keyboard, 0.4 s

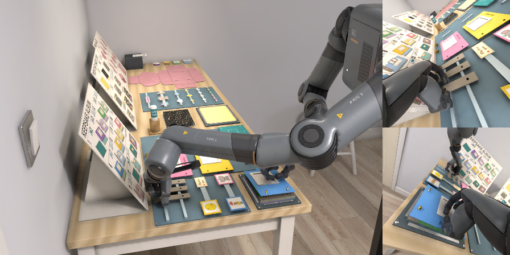R 229 623 959, -10 99 -3, -99 -10 -2, 0, tips 17 36 108, 25 54 110, 6 45 64, -14 43 56. L -106 642 896, 1 100 0, 36 0 -93, 7, tips 17 -30 108, 25 -62 109, 6 -44 75, -13 -40 67. Base. Camera 649, -1 42 91, 100 3 0

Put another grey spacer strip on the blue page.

R> f8 thumb -4 -16 12 index 1 15 15 L> r6 x7 thumb 3 -19 -11 index -2 16 -12 middle 0 0 -4 ring 0 0 -3
